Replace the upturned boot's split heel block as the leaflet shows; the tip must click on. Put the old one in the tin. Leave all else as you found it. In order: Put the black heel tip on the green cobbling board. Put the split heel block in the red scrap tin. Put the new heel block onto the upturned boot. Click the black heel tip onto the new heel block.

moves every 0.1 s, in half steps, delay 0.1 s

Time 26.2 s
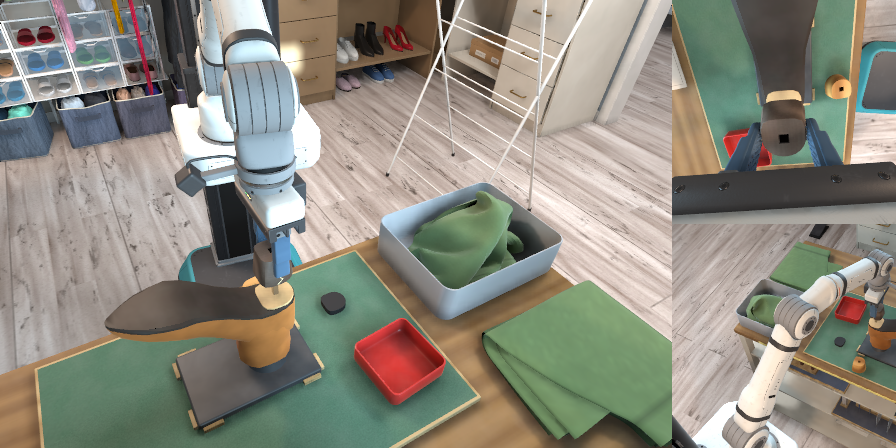C541 R483613364500600500450500586046e458534451

R572502492500440500500
R588522493500420502500
R589532491500412500500
R580538493500408500500
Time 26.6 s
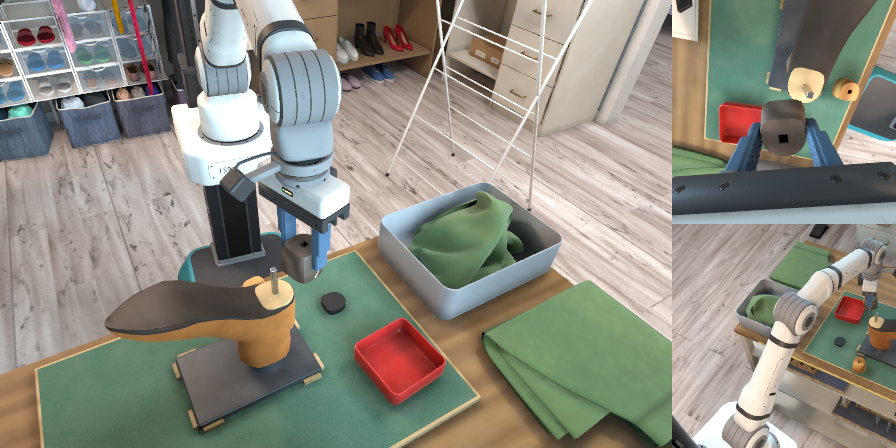C541 R496612362500600500421500562046e464538449

R574542492500406500500
R570544494500406500500
R566546495500406500500
R562552494500406500500
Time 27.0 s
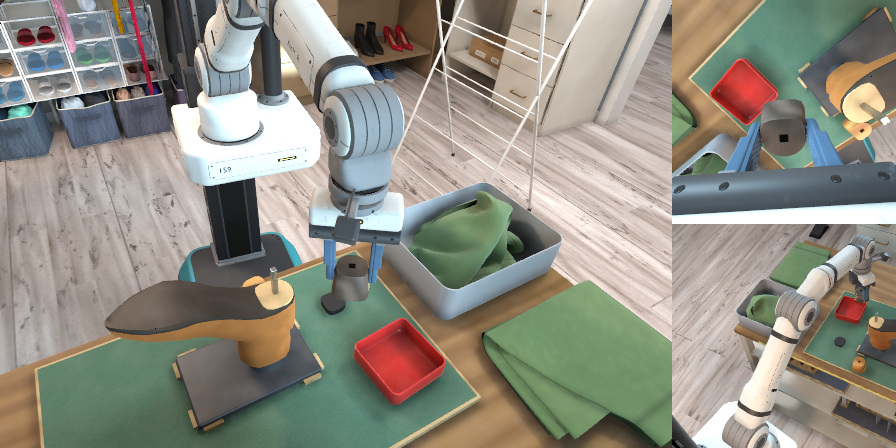C541 R512620361500600500400500501046e473547444

R560556494498406500500
R558564496498406500500
R551570497500406500500
R543580497500410500500
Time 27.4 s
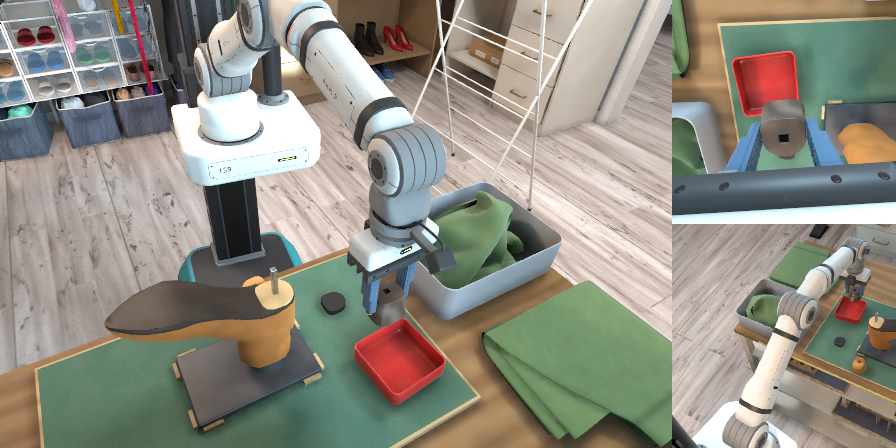C541 R525633360500600500425500433046e482559439

R535586496500416500500
R523576498498434500500
R510556500498456500500
R502528500498478500500
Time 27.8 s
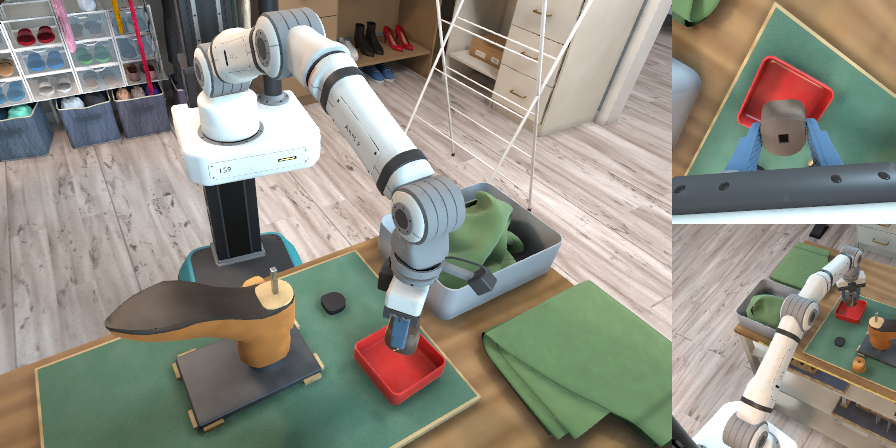C541 R531648359500600501466500406046e486567437

R500510500
hold
hold
hold
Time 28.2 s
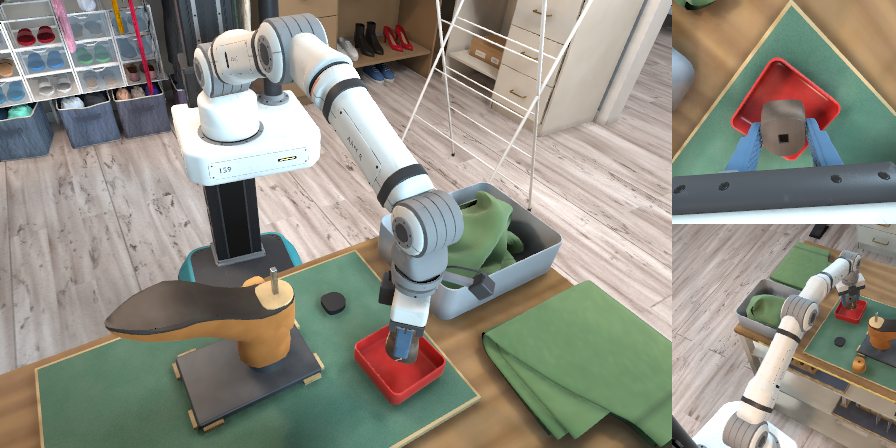C541 R532652359500600500475500403046e486568437

hold
R498516500
R496532499
R496544499
R500540500
R500536502
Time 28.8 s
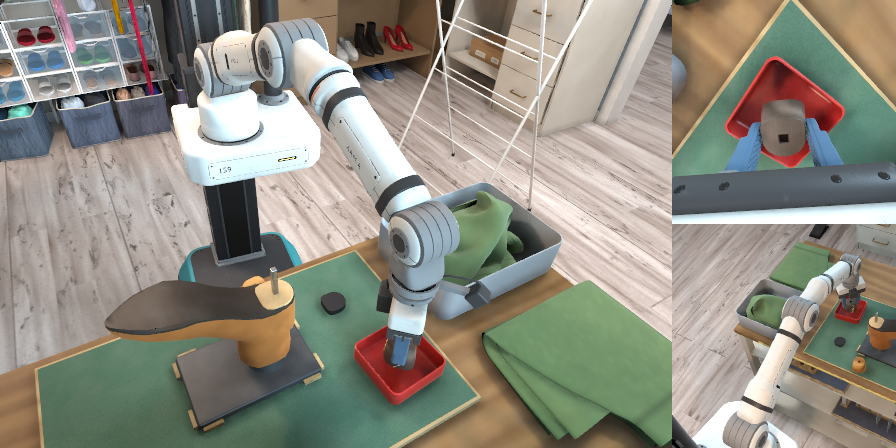C541 R531657359500600500475500403046e487570436

R500530502
R500516500
R500506500
hold
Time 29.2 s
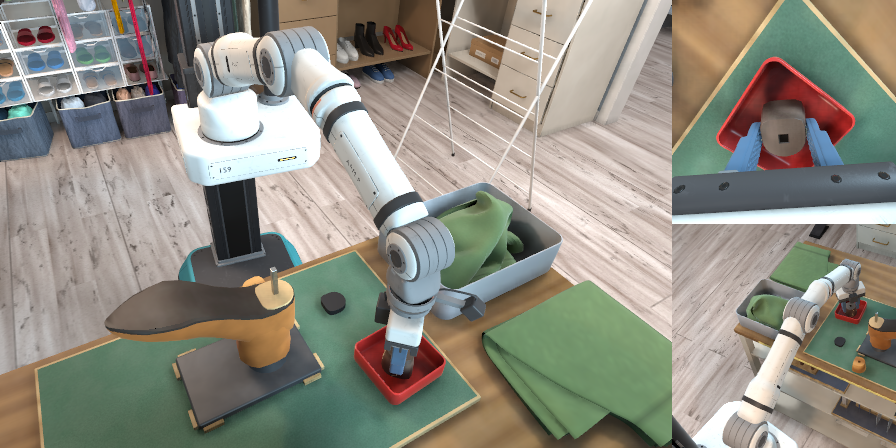C541 R531662359500600500475500403046e487573435

hold
R500500500
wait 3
R500500500500500500517
hold
hold
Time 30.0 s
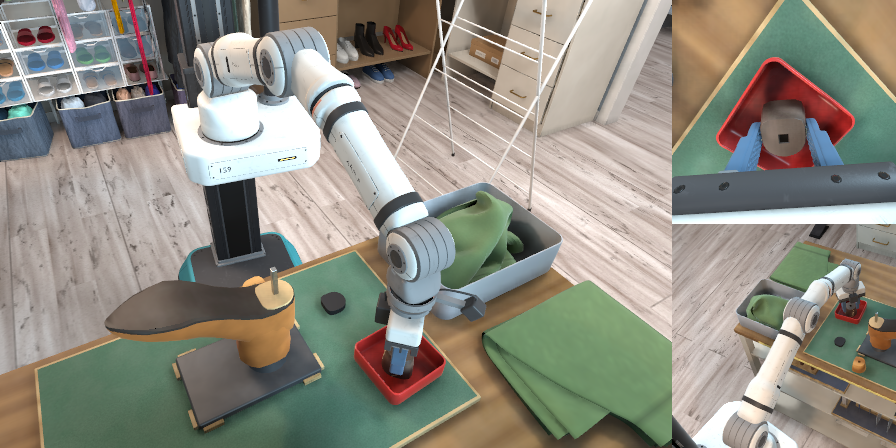C541 R531662359500600500475500403048e487573435

hold
hold
hold
R500492500
R500474502
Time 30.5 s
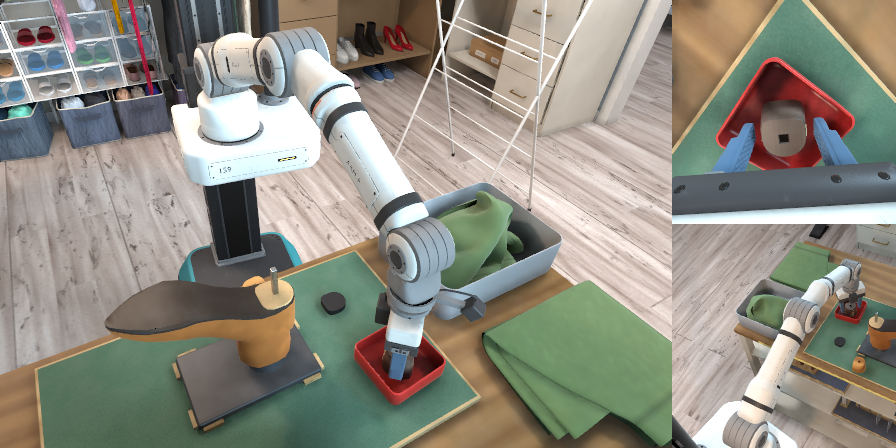C541 R531662359500600500475500403063e487573435

R497458506
R493452515500496500500
R484452532500488500500
R468456559500480500500
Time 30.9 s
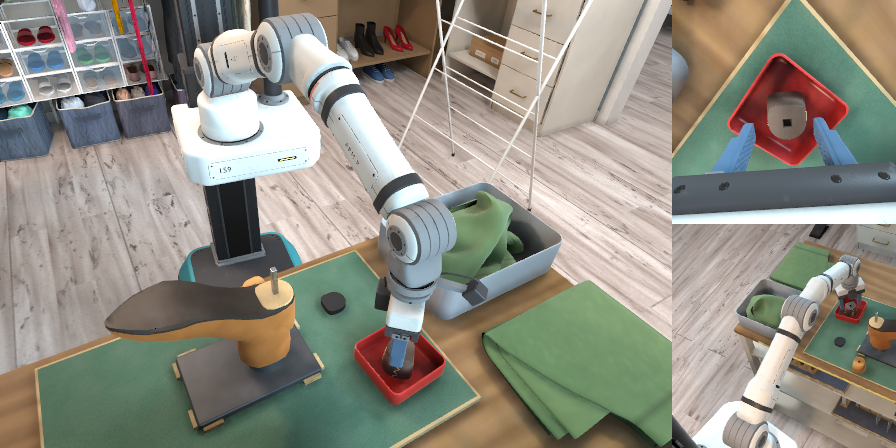C541 R530655361500600500477500403063e486568437

R446458580500472500500
R428462589500464500500
R414468587502458500500
R403474579502456500500
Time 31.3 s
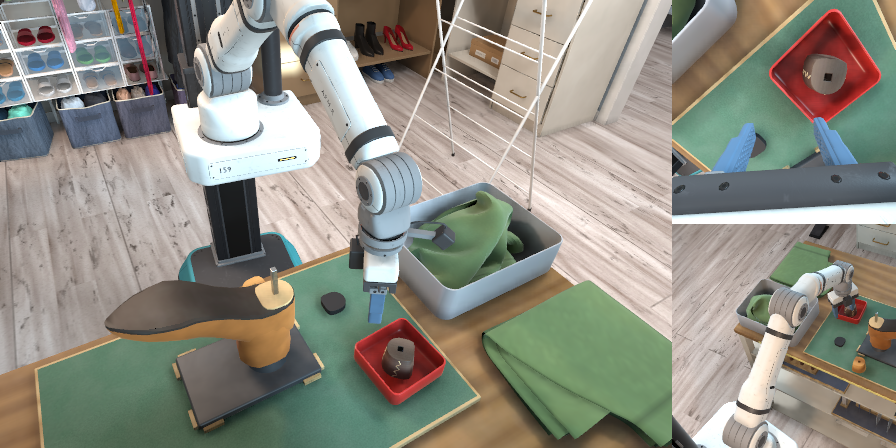C541 R519647376500600499498499400063e479548447

R393480569502454502500
R385486555500452502500
R379494542500452502500
R376504528502456500500
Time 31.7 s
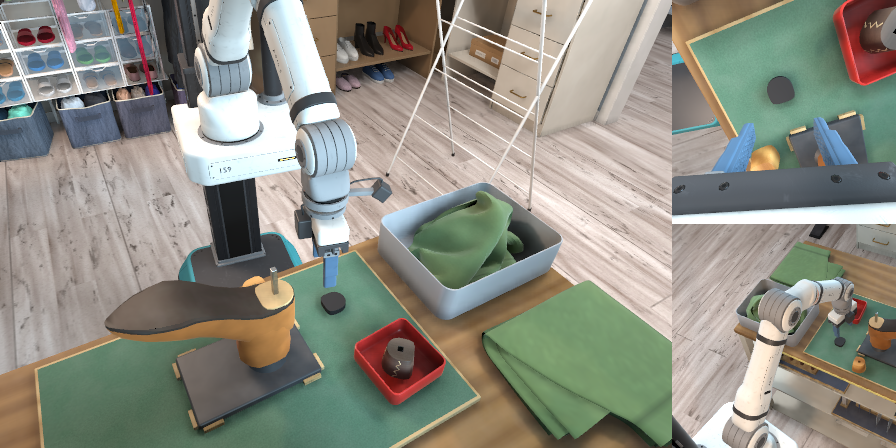C541 R497643389500600499530499405063e467532458

R378516514502460502500
R391532500500466502500
R416542494500472502500
R448544493500482500500
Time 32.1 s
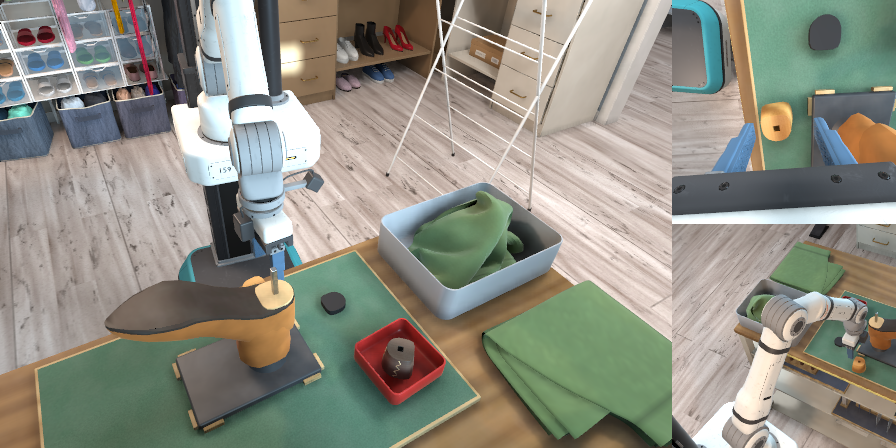C541 R474648392500600500554499416063e456527460

R476536496500490502500
R494518499500496502500
R500504500
hold
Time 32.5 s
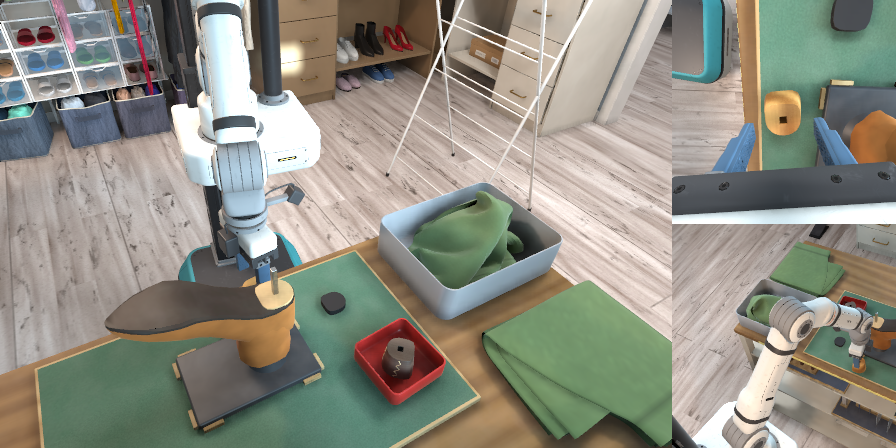C541 R470654391500600500560500420063e454530456

hold
R500520500500504500500
R498540502500508500500
R498550502
R498540500
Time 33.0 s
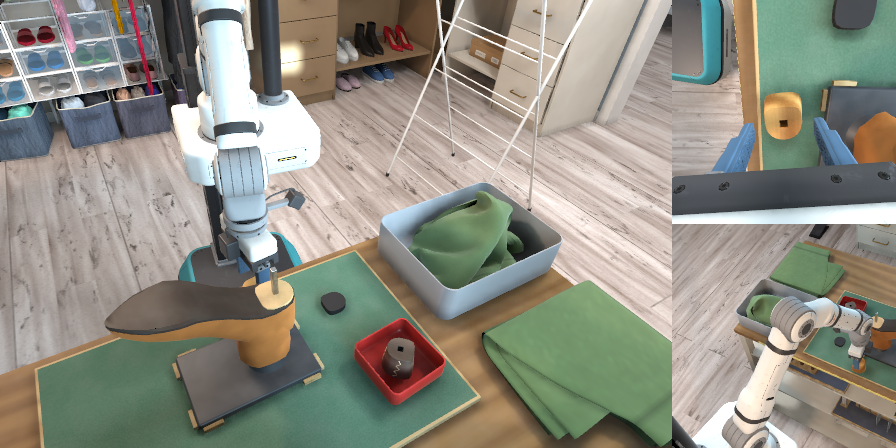C541 R470657391500600500558500418063e455531454

R500524502
hold
hold
R500498500
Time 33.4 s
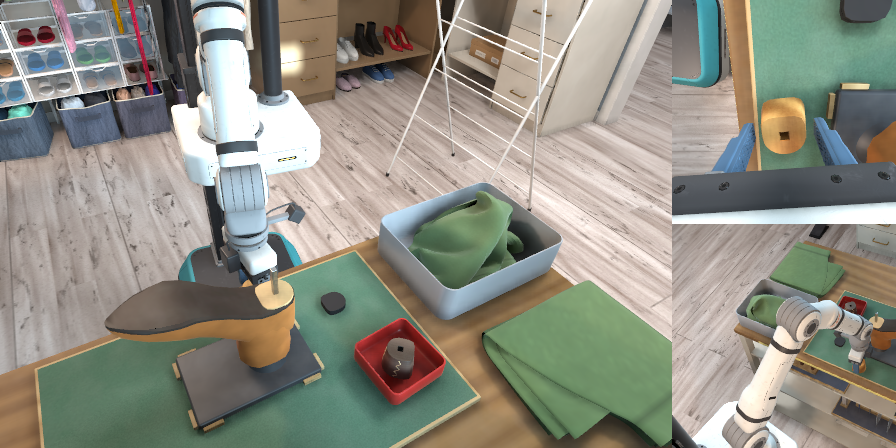C541 R469663391500600500557500418063e455534451

hold
R500500500500500500467
R500500500
hold
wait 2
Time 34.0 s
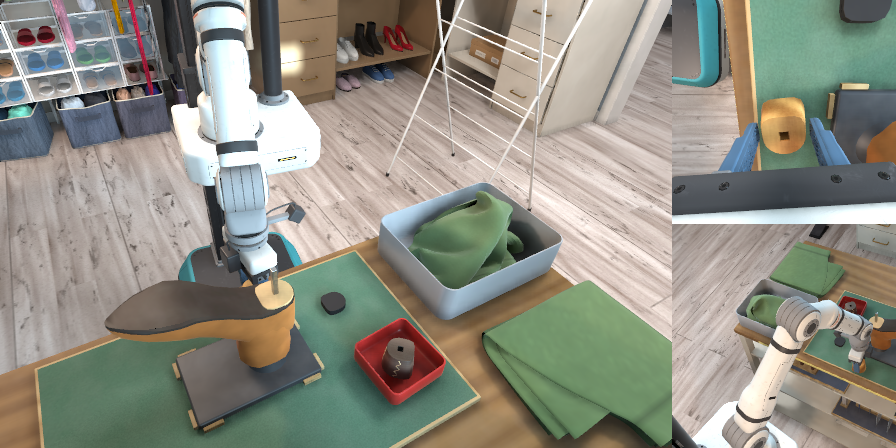C541 R469663391500600500557500418050e455534451

hold
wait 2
R500488500500502500500
R500468500500508500500
R500444500500528500500
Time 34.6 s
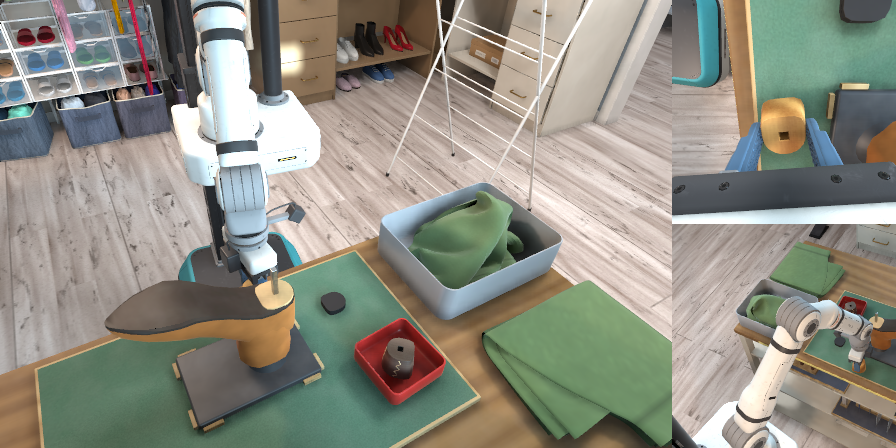C541 R469662391500600500556500417046e455534451

R500424500500556498500
R500418500500578498500
R500420500500588500500
R500428500502590500500
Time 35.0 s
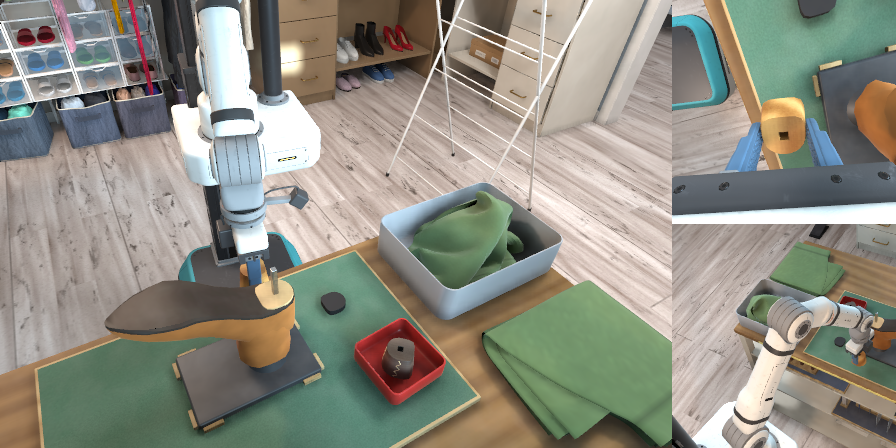C541 R469649391500600500526500403046e453527458

R500434500502590500500
R500436498500590498500
R503438494500590500500
R506440491500590500500
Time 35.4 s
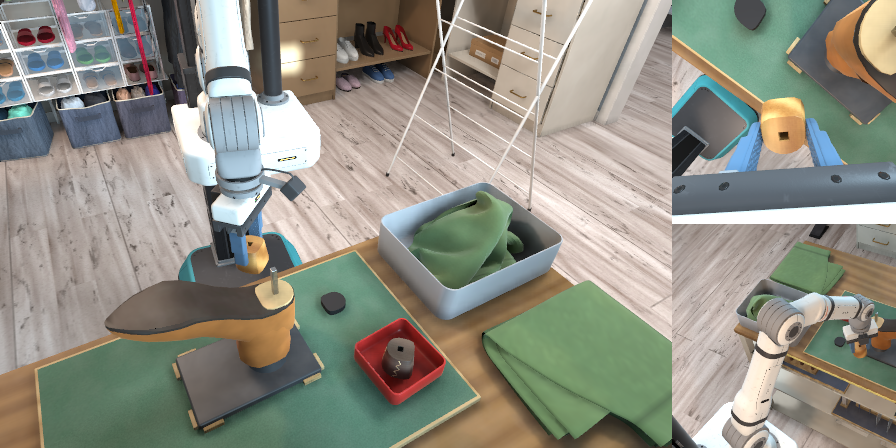C541 R469635391500600500464500407046e452523465

R509444485500590500500
R509446481500590498500
R510448477500590498500
R513450472500590498500
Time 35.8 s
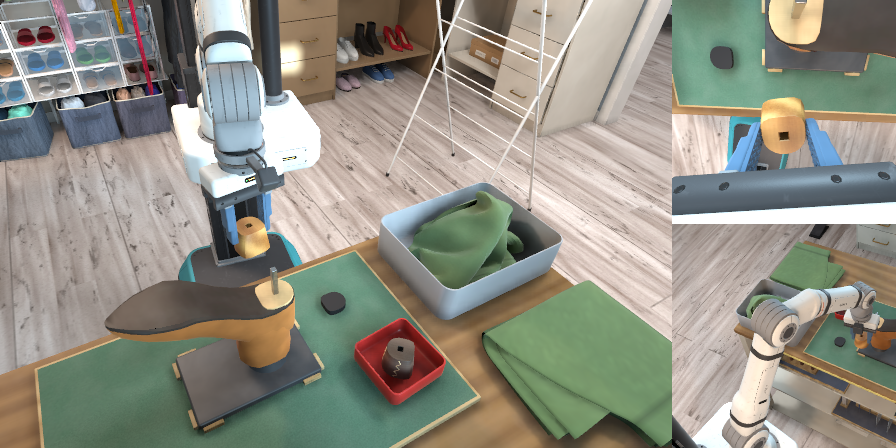C541 R471622388500600500412500453046e451521468

R516452468500590500500
R518456465500590500500
R521458459500592498500
R524462453500592498500
